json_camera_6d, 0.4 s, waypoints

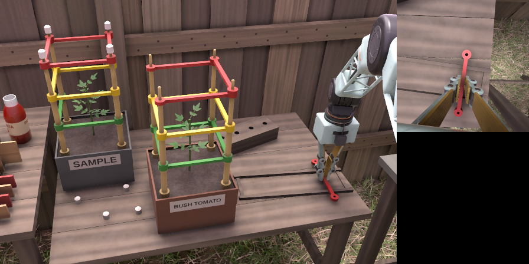R 455 149 1462, -1 81 58, 99 -6 10, 10. Base. Camera 1000, 1 -81 -58
{"arm": {"position": [0.455, 0.149, 1.462], "rotation": [-0.112, -0.579, 0.808, 0.994, -0.056, 0.098], "gripper": 0.010}, "base": [0.000, 0.000, 0.000]}

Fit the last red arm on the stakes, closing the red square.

{"arm": {"position": [0.389, 0.050, 1.380], "rotation": [-0.120, -0.582, 0.804, 0.993, -0.059, 0.106], "gripper": 0.000}, "base": [0.000, 0.000, 0.000]}
